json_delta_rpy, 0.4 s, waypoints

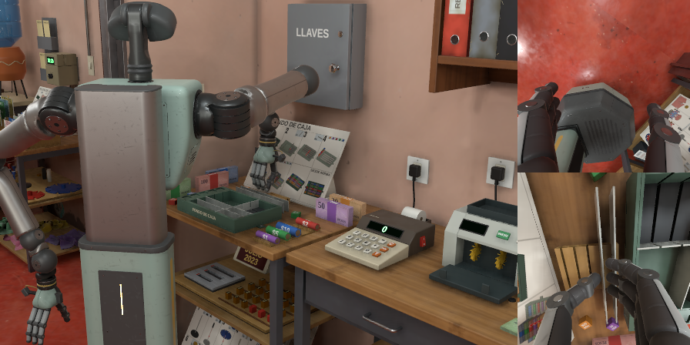R 590 -259 879, -6 4 -100, -77 63 7, 7, tips 0 -14 145, 23 12 147, 0 11 146, -23 11 147. L 134 371 508, 0 0 -100, 97 -25 0, 126, tips 0 76 145, 23 -74 147, 0 -74 147, -23 -74 147. Base. Camera -1549 -560 1518, 95 14 -26, 15 -99 0

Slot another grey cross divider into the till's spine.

{"right": {"position": {"x": -1.2, "y": -0.3, "z": -26.3}, "rotation": {"roll": 0.3, "pitch": -0.2, "yaw": -1.3}, "grip": 0.05, "thumb": {"thumb_x": 0.0, "thumb_y": -0.1, "thumb_z": -0.1}, "index": {"index_x": 0.0, "index_y": -0.4, "index_z": -0.7}, "middle": {"middle_x": 0.0, "middle_y": -0.1, "middle_z": 0.0}, "ring": {"ring_x": 0.0, "ring_y": -0.1, "ring_z": 0.4}}, "left": {"position": {"x": 0.1, "y": 0.0, "z": 0.0}}, "base": {"forward": 0.0, "left": 0.1, "turn_left": 0.0}}
